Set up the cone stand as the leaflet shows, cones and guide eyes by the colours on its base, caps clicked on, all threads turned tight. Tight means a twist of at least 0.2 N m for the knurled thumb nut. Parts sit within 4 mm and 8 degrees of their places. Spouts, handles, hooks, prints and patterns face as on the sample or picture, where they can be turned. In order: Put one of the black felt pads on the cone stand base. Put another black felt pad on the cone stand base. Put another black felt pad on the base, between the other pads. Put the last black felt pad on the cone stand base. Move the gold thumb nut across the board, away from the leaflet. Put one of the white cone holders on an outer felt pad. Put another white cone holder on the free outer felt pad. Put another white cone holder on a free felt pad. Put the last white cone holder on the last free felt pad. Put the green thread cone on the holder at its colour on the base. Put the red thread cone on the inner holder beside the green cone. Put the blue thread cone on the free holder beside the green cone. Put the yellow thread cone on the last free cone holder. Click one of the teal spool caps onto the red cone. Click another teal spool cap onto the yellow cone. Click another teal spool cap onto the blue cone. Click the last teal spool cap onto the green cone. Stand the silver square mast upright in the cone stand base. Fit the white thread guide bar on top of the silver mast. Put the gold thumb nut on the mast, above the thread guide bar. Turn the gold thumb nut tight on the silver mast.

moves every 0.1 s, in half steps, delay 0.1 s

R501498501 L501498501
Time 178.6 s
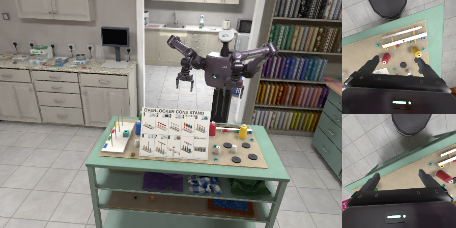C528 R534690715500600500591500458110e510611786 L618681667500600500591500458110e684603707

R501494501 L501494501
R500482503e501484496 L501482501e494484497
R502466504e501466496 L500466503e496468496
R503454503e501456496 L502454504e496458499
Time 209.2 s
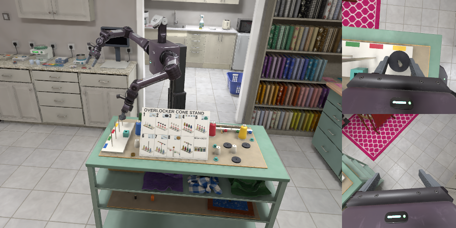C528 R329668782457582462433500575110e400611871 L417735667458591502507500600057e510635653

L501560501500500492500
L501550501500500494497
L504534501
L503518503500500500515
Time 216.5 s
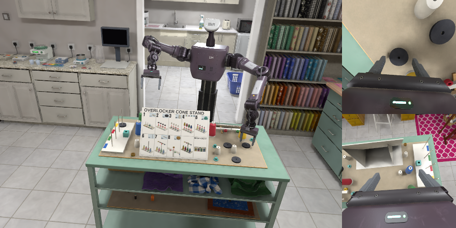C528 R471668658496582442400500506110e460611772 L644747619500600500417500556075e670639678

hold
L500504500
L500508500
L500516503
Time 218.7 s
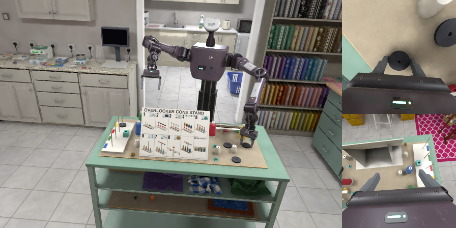C528 R471668658496582442400500506110e460611772 L644753618500600500417500556060e667642677

L500498503500500500497
hold
hold
hold
L500482503
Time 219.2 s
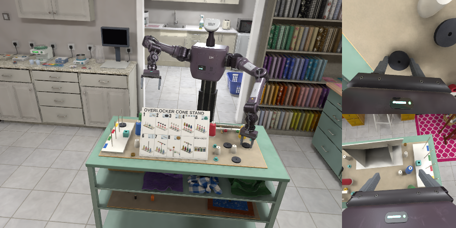C528 R471668658496582442400500506110e460611772 L644753618500600500417500556059e667642677

L499462501
L493434502500504500500
L482414502500510500500
L465414502500522503500
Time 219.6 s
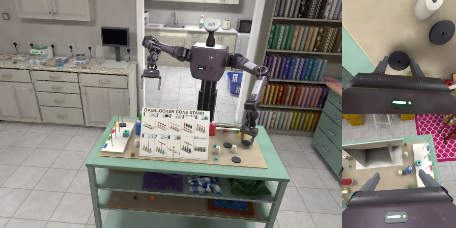C528 R472668658496582443400500506110e460611772 L642740618500600500419500559059e670635678

R500498503 L448426503503532506500
L439432503504536504500
L436432500503538503500
L439432500500538503500
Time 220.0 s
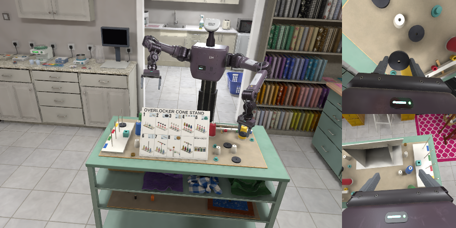C528 R471668658496582443400500506110e460611772 L631726618497600502435497576059e666628677

L441432502500536503500
L442434503501536501500e452462490
L441434502501536501500
L439432500499536501500
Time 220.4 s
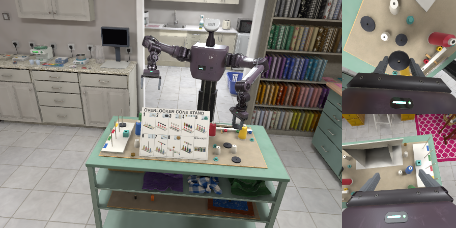C528 R471668658496582442400500506110e460611772 L617712617496600503459495591059e658619675

L442432500499538501500
L443434501500538500500
L443434501499536499500
L442434500496536499500e429460505
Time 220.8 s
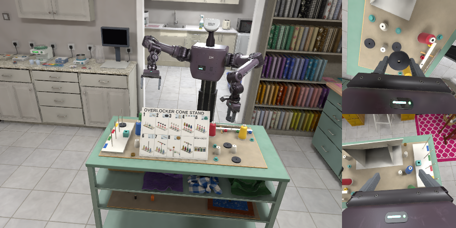C528 R471668658496582443400500506110e460611772 L604697617497600504487496599059e647611675

L442434500496536499500e424456510
L443434501497536497500e421466513
L448438500497534497500e423476515
L462454500496524499500e440480514
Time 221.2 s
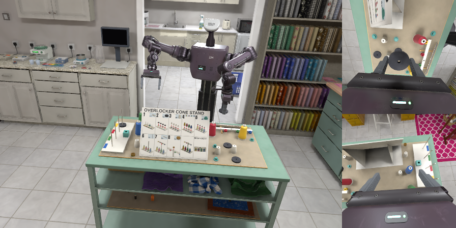C528 R471668658496582442400500506110e460611772 L591682616500600502514499599059e632602678

L479472502497514500500e458484512
L493486502500508500500e473494508
hold
hold
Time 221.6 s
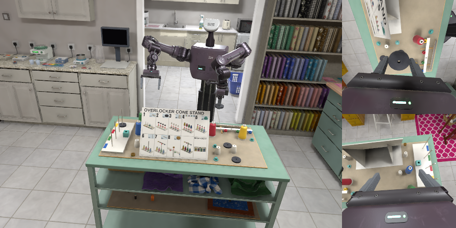C528 R471668658496582442400500506110e460611772 L586677616500600500525500597059e628599680

hold
hold
hold
L506500506
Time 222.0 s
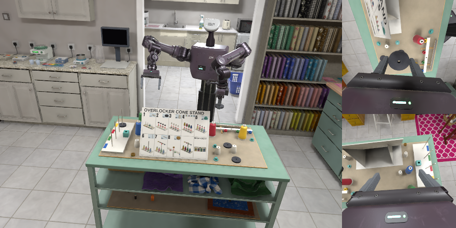C528 R471668658496582442400500506110e460611772 L586677616500600500525500597059e628600680

hold
L506500503
hold
hold
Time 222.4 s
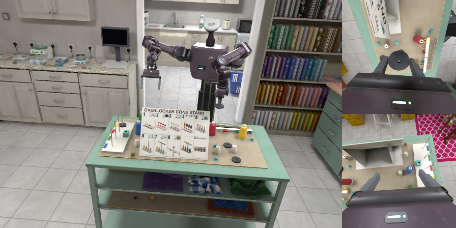C528 R471668658496582442400500506110e460611772 L586677616500600500524500597059e628599680

hold
B501497497
B505488490
B510475479
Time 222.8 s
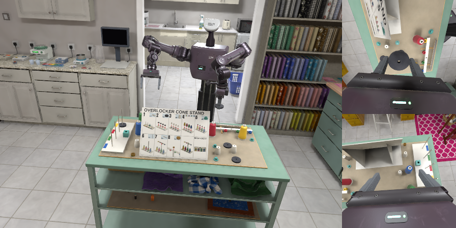C528 R467667660495582443400499508110e457611773 L581677616499600500526500596059e625600679

B515463468
B518455460
B520450456
B520448456
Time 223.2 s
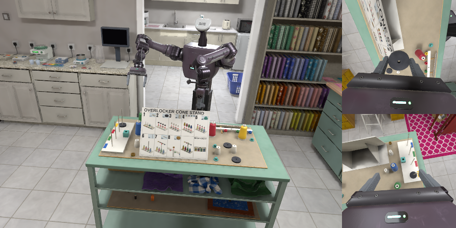C528 R433668673489582444402500519110e437611788 L542677617501600501537499593059e592600675

B519451458
B516459464
B512469472
B508480482
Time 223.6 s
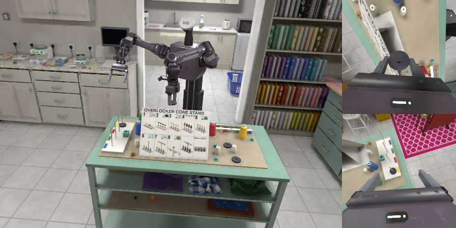C528 R402668692483582445404500530110e419611805 L503677623501600500547500588059e561599675

B504491492
B505493492
B513485483
B523473471
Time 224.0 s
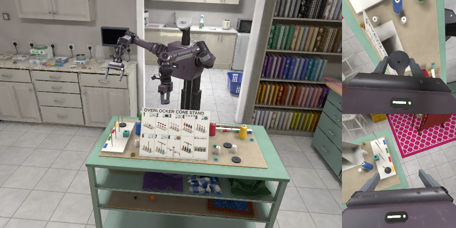C528 R397666696480582446406499533110e414611809 L496677624499600500550500587059e551599675

B530462462
B534455455
B535453453
B533456455
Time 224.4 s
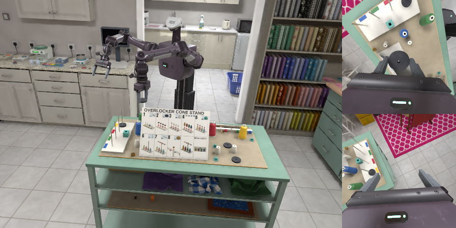C528 R358669716474582449411501546110e395611825 L447678631501600500561499579059e512600674

B529462461
B522472469
B514482480
hold
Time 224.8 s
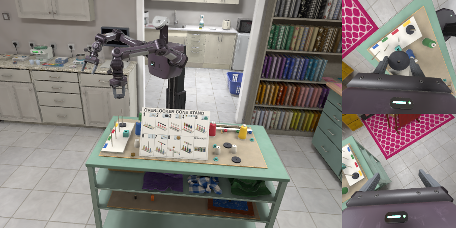C528 R337668734469582451416500554110e383611839 L416677641501600500569499573059e486599676

hold
hold
hold
hold
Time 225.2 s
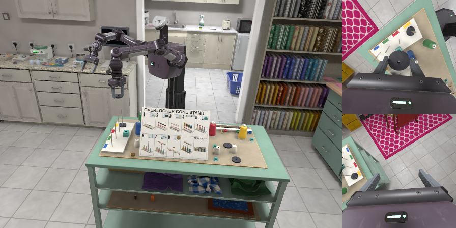C528 R339667733469582451416499554110e383611838 L419677640500600500568500573059e486599676

hold
hold
hold
hold
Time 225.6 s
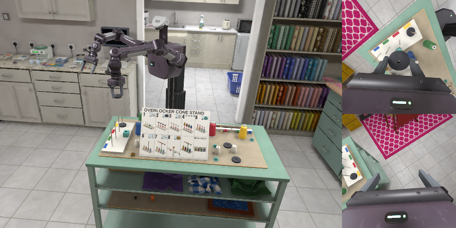C528 R337668733469582451416500554110e383611838 L417677641501600500569499573059e485600676

hold
L503514503500496500500
L500534506499488501500
L497560509499478501500
